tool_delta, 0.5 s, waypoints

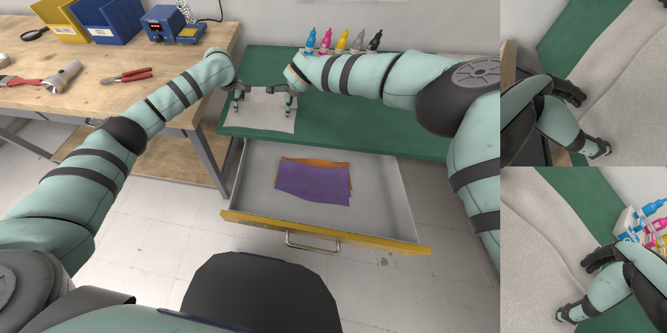R 120 428 490, -1 100 -5, 17 5 98, 64, tips 13 1 105, 18 78 106, 4 77 105. L -60 428 523, -1 100 -5, -23 -5 -97, 63, tips 13 -1 104, 18 -77 105, 3 -76 105. Base. Head 10 46. Camera 1243, -4 87 49, 100 4 0

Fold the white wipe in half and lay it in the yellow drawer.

R500488501501500500499t500500500i500500500m499497500 L500511503499500500499t500500500i500500500m500502501 B500500500
